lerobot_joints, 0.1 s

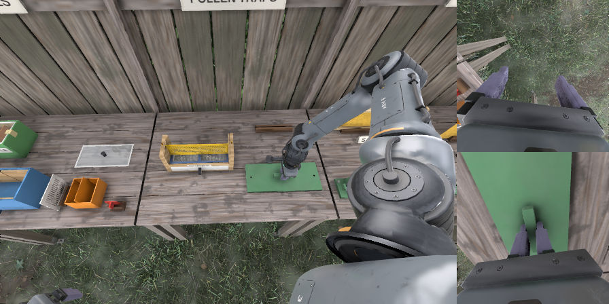R joints 51 86 -118 101 -24 -13 -115, 179 -524 27, 0 0 -100, 54 -84 0, 18. L joints 26 -7 21 80 -50 -110 32, 546 262 173, 0 0 -100, 0 100 0, 94. Torso joints 611. Head -59 59. Camera 195 -58 889, 26 -44 -86, -86 -51 0
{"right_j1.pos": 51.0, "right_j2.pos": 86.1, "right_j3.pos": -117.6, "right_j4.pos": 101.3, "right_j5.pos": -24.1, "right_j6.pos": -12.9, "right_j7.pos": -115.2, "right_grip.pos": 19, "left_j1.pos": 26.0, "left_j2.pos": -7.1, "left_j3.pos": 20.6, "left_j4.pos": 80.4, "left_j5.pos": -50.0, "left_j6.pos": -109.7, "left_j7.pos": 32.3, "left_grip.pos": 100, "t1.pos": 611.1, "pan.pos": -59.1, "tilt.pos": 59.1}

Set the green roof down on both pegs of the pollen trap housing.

{"right_j1.pos": 51.6, "right_j2.pos": 87.7, "right_j3.pos": -116.9, "right_j4.pos": 102.7, "right_j5.pos": -25.5, "right_j6.pos": -13.1, "right_j7.pos": -115.6, "right_grip.pos": 0, "left_j1.pos": 26.0, "left_j2.pos": -7.1, "left_j3.pos": 20.5, "left_j4.pos": 80.4, "left_j5.pos": -50.0, "left_j6.pos": -109.7, "left_j7.pos": 32.4, "left_grip.pos": 100, "t1.pos": 611.2, "pan.pos": -59.0, "tilt.pos": 59.1}
